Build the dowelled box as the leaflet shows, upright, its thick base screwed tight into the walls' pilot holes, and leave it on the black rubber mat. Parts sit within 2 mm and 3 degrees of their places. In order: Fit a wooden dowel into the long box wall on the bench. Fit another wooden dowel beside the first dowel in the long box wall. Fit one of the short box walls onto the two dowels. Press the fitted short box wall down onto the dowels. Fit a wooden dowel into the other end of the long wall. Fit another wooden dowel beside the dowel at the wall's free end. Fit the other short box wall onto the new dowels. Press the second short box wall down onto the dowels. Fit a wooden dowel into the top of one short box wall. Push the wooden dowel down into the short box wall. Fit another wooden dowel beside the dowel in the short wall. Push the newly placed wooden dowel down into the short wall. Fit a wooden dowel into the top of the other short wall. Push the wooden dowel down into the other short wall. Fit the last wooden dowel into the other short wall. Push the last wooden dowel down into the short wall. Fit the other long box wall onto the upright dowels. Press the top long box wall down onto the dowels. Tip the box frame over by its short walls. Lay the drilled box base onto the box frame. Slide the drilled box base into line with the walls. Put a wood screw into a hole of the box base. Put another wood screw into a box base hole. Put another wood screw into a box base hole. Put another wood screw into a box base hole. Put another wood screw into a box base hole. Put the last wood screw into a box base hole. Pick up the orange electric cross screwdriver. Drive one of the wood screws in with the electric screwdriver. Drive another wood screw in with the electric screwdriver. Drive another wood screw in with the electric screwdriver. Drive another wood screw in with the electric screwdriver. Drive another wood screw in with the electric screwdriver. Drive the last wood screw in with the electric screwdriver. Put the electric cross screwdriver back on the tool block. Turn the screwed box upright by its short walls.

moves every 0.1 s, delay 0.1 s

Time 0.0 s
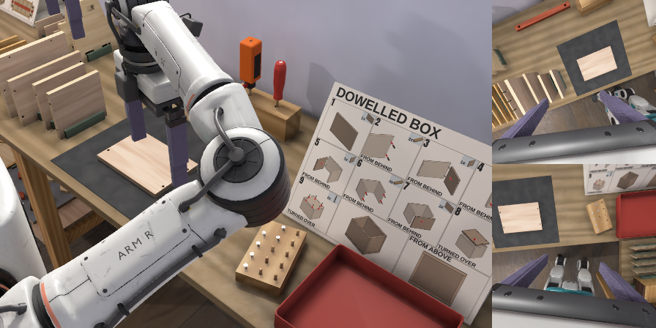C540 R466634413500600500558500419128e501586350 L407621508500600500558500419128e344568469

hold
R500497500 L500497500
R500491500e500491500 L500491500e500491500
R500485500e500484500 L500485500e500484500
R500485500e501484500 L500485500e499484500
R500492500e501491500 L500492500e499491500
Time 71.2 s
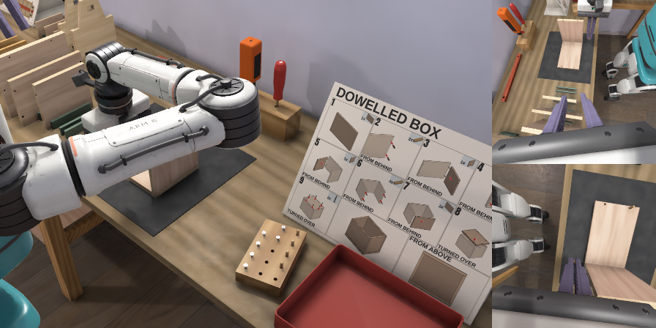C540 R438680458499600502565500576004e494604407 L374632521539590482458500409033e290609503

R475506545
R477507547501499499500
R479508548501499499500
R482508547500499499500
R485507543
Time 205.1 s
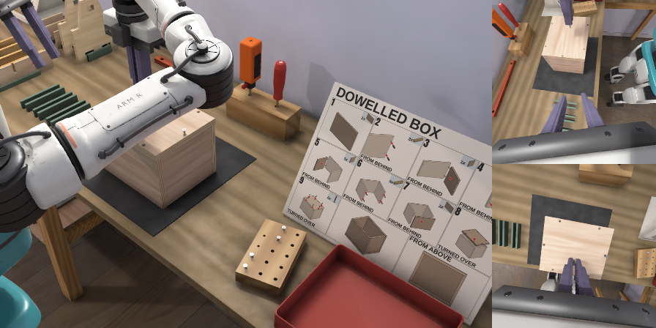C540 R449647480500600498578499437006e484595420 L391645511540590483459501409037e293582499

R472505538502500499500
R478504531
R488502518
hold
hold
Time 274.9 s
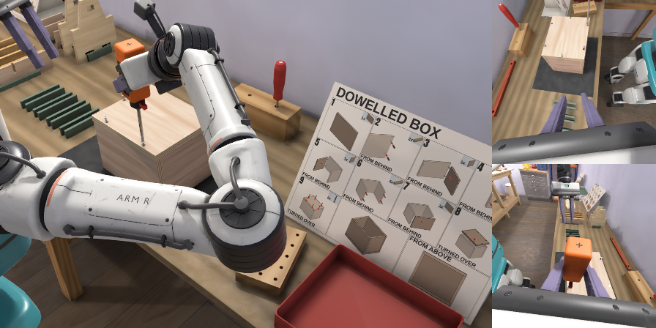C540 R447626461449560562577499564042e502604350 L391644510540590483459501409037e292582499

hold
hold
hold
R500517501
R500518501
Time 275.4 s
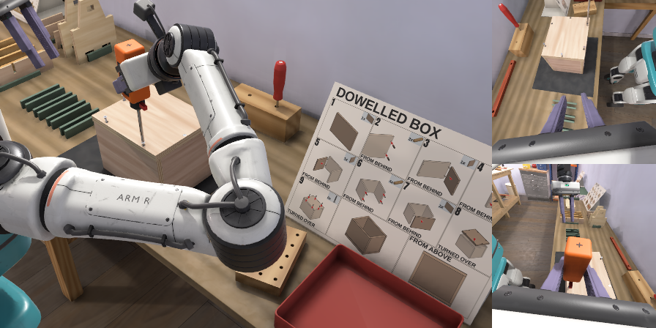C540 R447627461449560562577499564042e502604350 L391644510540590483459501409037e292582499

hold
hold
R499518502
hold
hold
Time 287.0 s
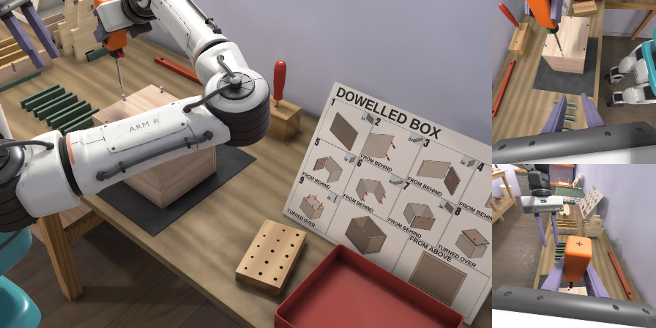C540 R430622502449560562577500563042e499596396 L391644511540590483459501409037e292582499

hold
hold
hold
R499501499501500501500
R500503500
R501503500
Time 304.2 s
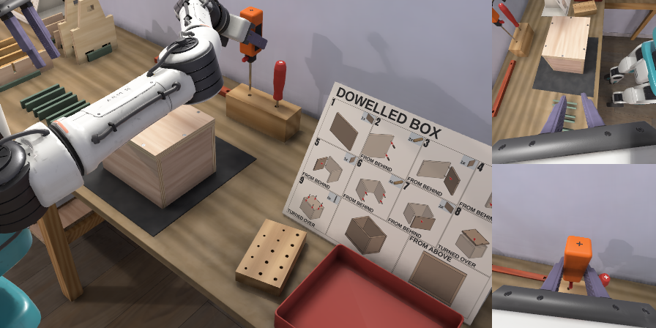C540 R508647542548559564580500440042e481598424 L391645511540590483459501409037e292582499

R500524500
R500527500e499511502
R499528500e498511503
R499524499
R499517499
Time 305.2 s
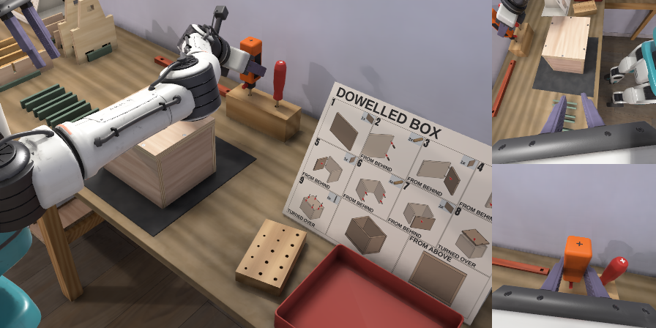C540 R508665542548559564580500440042e480608426 L391645511540590483459501409037e292582499

hold
R499500500500500500528
hold
hold
R500500499
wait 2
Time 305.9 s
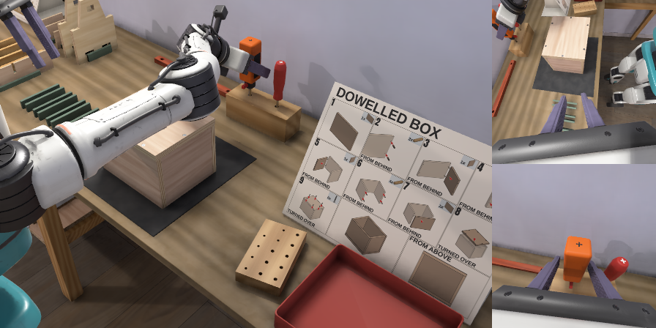C540 R508665542548559564580500440070e479608426 L391645511540590483459501409037e292582499

hold
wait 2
Re501512497
Re503522496
Re501523496
Re500522497
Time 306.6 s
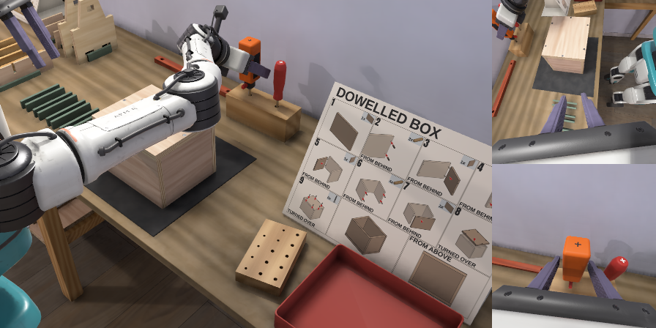C540 R508665542548560564580500440070e480612425 L391645511540590483459501409037e292582499

Re498522498
Re497521498
Re495521499
Re493521500
R499500501e492521500
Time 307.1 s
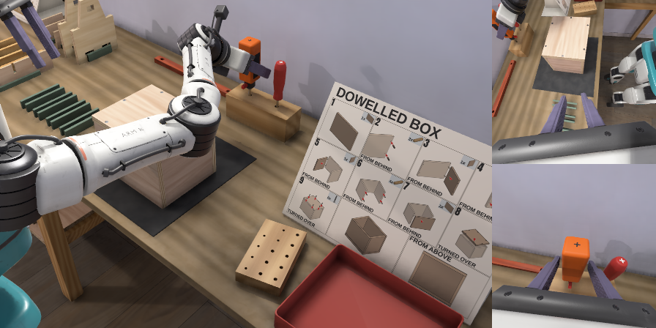C540 R508665542548560564580500440070e479624424 L391645511540590483459501409037e292582499

Re490520501
Re489519501
Re488518502
Re487518502
Re485517503
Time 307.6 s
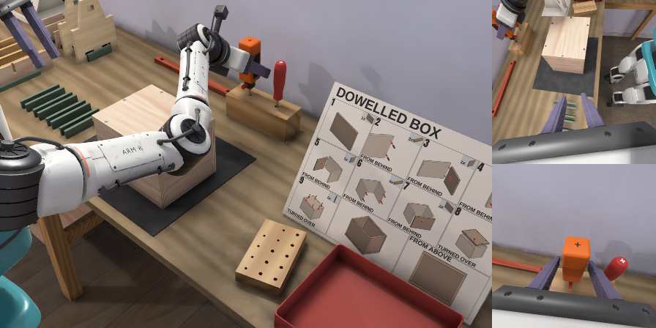C540 R508665542548560564580500440070e474634424 L391645511540590483459501409037e292582499

Re483516504
R500500500e486512503
Re492507502
hold
hold
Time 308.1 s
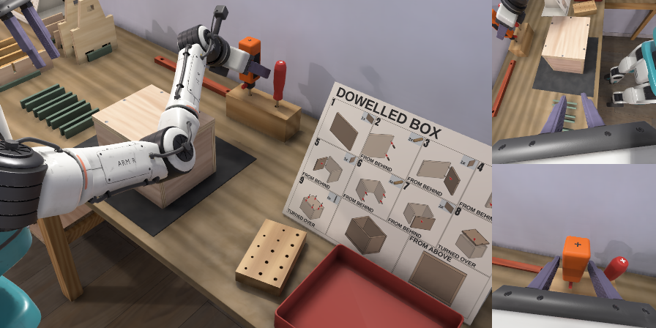C540 R508665542548560564580500440070e467641426 L391645511540590483459501409037e292582499

hold
R495492492 L506507500495501498533
R488484483 L513515500491501497500
R482478476 L519522499487501496500
R480476472500499501500 L523526498485501495500
R482479473501494503500 L525529499485502494500
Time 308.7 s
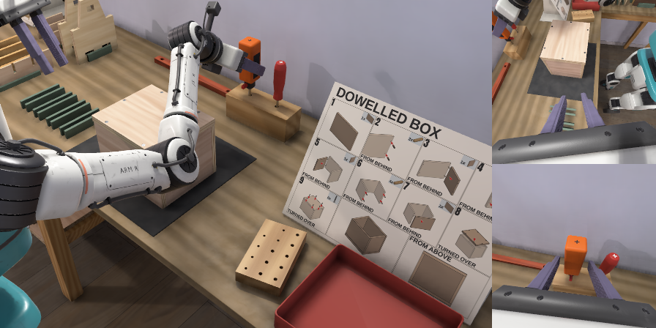C540 R503659536549559564580500440070e469645422 L396650511543586471457491410037e297586503

R486485475501487505500 L527529499485502494500
R490490475501484506500 L528529499484501494500
R492493474501483506500 L527528499484500494500e529540510
R493495472501482506500e510503483 L525526500485500494500e528547506
R494495471501482507500e520503466 L524525500485501494500e531548502
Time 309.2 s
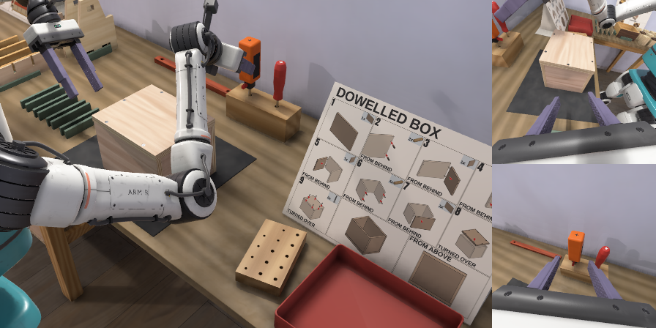C540 R496651521528561574591508459070e477651408 L410666510550568446452470418070e313603510

R495496469502482507500 L524523499485501494500e535547497
R497497466502482506500 L523520498485501494500e538544493
R496498465502482506500 L521516497485500495500e540538489
R496500464501482506500 L519512495486500495500e541532486
R496503462501482506500 L518507491491500497500e528522488
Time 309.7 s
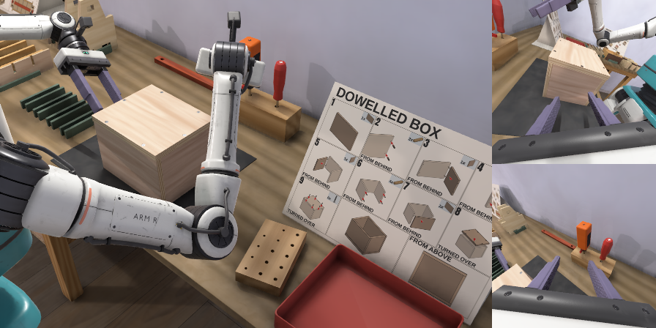C540 R494649504496560580598519490070e486653389 L423677509554544428446453430070e333628508

R496506461501482506500 L516503489496499499500
R495510460501482505500 L510500493
R494515460501482505500 L503500498500500499500
R492521462501482505500
R491526465501482504500 L500500500500500500500
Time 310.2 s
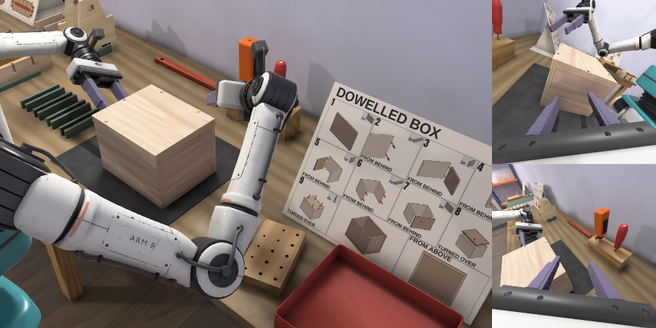C540 R492654483465556575593528523070e488654373 L429679505556535425444448435070e341634504

R490529468501482503500
R489531472500482503500
R489532476500482503500
R488531480500482503500
R487527485500482503500
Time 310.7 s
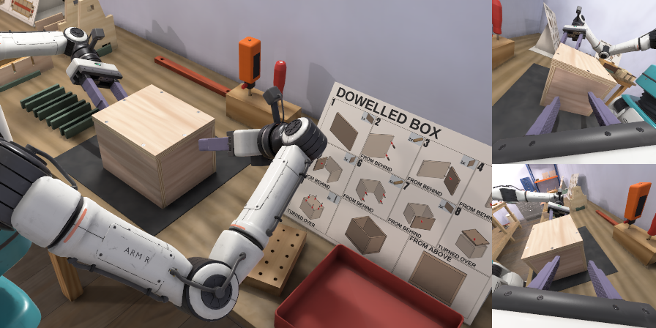C540 R486670466439552559578533553070e486657368 L429679505556535425444448435070e341634504

R486522491501483502500
R485513501501488501500
R485505508500494500500
R490501507
L500500500
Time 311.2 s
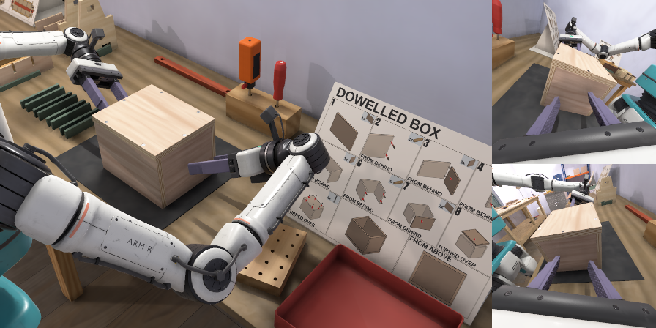C540 R478679463423548543561534571070e485658376 L429679505556535425444448435070e341634504

hold
hold
hold
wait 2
R496500503 L504500497
R492501507 L508500493499500501500
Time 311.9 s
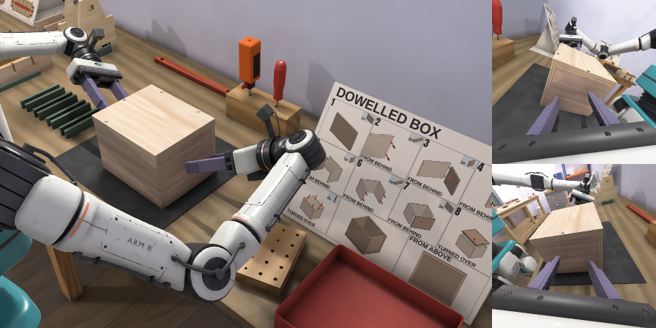C540 R478679464424549543562534571070e485658376 L429679505556535425444448435070e341634504

R491501508 L509501492e504505497
R492500507 L508501493e503506497
R493499506 L506500494e501504498
R494500505 L506500495
R493500506 L507500494
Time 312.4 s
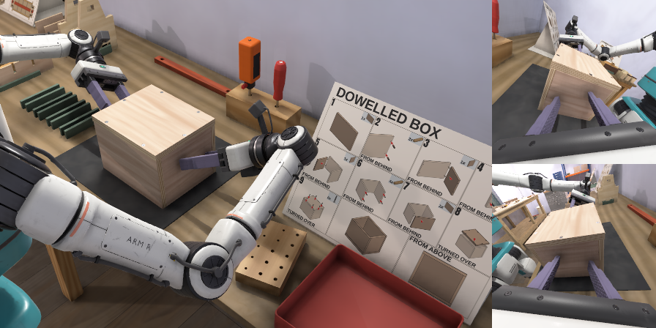C540 R474679467424550542562534571070e484659377 L433679502555535424445447435069e343636503

R492499507 L508499493
R492496507 L508496493
R492492507501500500500 L508492493501500499500
R492486506503500499500 L508486493503500497500
R492483505507500497500 L508482492505499494500
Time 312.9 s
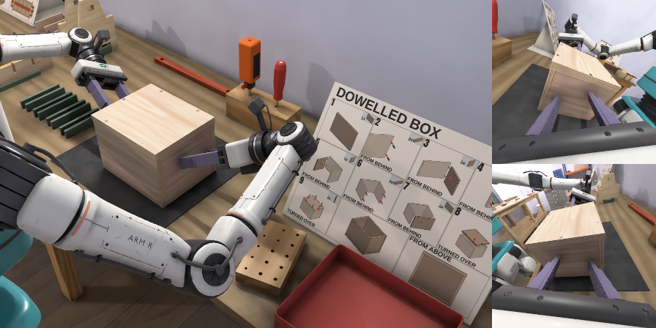C540 R474678467425551541562534571070e484658378 L432678503555536424444448435069e343636504

R491482505511500494500 L508481492509499491500
R491482505514500491500 L507482492512499488500
R491482505516500490500 L507482492513500486500
R490484504517500489500 L507484491513500486500
R491485504517500489500 L507484491513500486500e478497502
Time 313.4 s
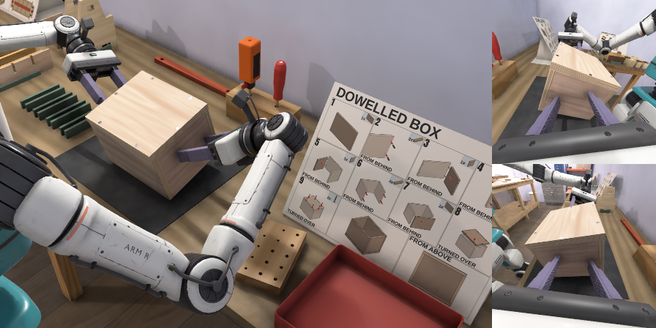C540 R474671467434554552565507575070e484659371 L432671502561541432437474427070e330634506

R491486503517499490500 L507485490513499486500
R490488503516499490500 L507487490513500486500
R490490503516499489500 L506488490513500486500
R490491504516499489500 L506490490513500485500
R490493503517499490500 L506491490512500485500
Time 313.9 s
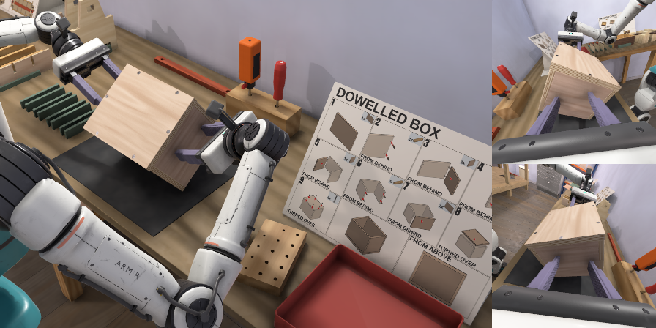C540 R474666467447553567562471572070e481663361 L432667502571543445435510425070e318633506

R489494503517499490500 L506493490512501486500
R490496503516499489500 L506494489513501486500e487506495
R490497503516498489500 L506496489513500486500e487507494
R489499502516498490500 L506498489513501486500e489510493
R489501502516498490500 L506499489512501486500
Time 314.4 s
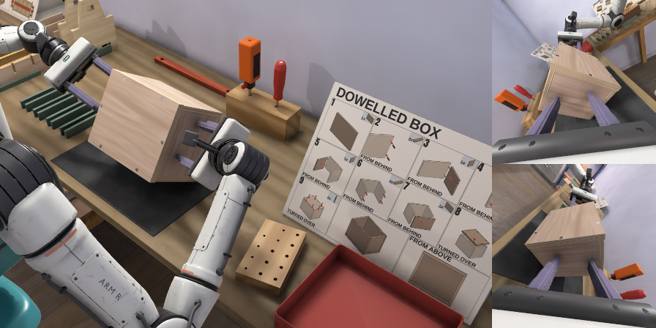C540 R473666466458543580551439560070e472668352 L431666501581539456442545432070e308636503

R490503503516498489500 L505501489512501485500
R490504503516498488500 L505502489513502485500
R490505502516498489500 L506504489513502486500
R490507502515498489500e468514498 L506505488513501486500
R490508503514498489500e469512500 L505506488512501487500
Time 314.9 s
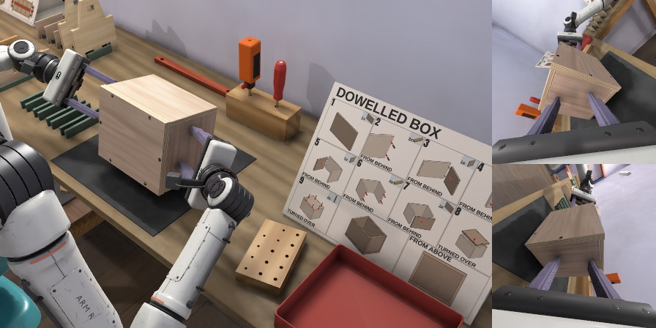C540 R472669465466528590534415540069e458674345 L431670501589529465455573449069e302644498

R489509503512498492500 L505508489509502489500
R491511503509498495500 L506509489506502492500
R491510504505498498500 L507508490503502495500
R492507504 L506505491
R492503503 L504503492
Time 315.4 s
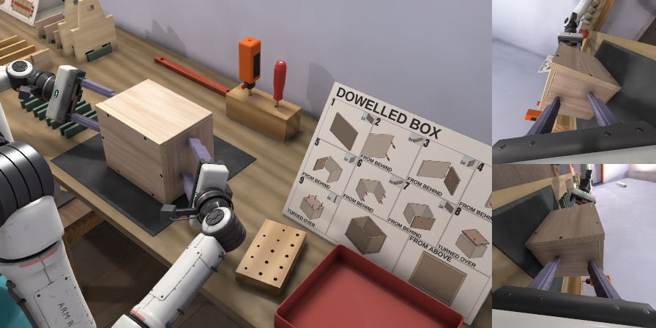C540 R472675464470518593523406526069e446678345 L431675500592522468466585461069e300652491

R494503501 L502503494
R497503499 L499503497e500499501
R501502496 L496502500e498498501
R507501493 L491501505
R511500490 L489500509
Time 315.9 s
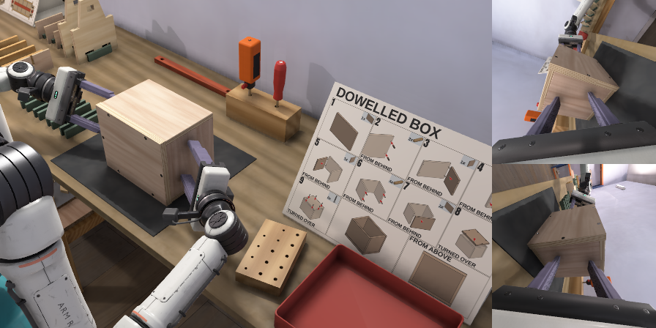C540 R472676463468518593523406526070e446678345 L429676500592521467466585461070e300652491

R508500493 L493500507
L497500503
hold
hold
hold
R502499502494500504500 L501498502494500505500
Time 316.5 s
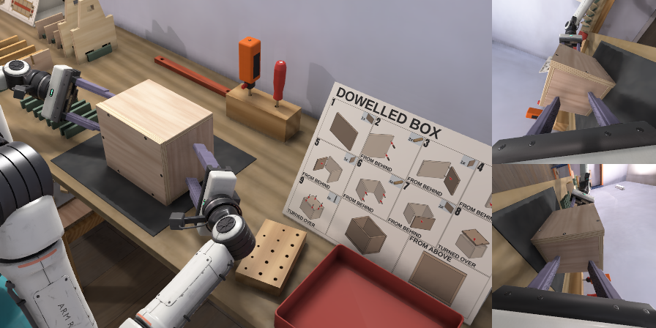C540 R475676461467518593523406526070e447678344 L427676502592521467466585460070e298652491

R503498503488500509500 L502497504489500510500
R504498502486500512500 L502498504487500512500
R503499501486500512500 L501499502486500513500
R502499501486500512500 L500499502485500513500
R502500501486500513500 L500500503485500513500e511487512
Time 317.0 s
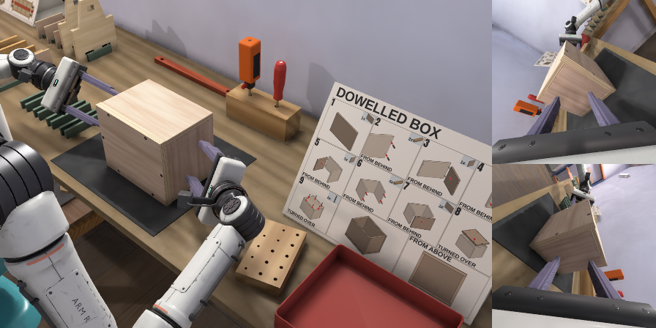C540 R476675462464530588537418543070e458674344 L427675504588529462453569445070e301647496

R503500500486500513500 L501500502486500512500
R502500500485500512500 L501500502486500512500
R502500501485500512500 L500500502486500513500
R502500502486500512500 L501500502486500513500
R502501501486500512500 L501500501486500512500
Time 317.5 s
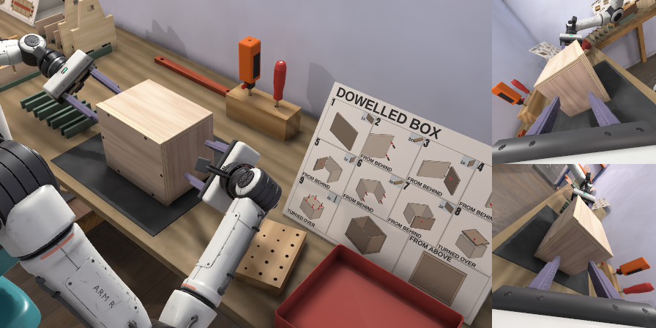C540 R478675462455544578553443563070e471668349 L427675505580538453440539430070e308641501

R501501501486500513500 L501500501486501512500e518491507
R501501501486500513500 L501501501486500512500
R501501502486500512500 L502501501486500512500
R500501502486500512500 L502501500486500513500
R500501502485500512500 L502500501486500513500
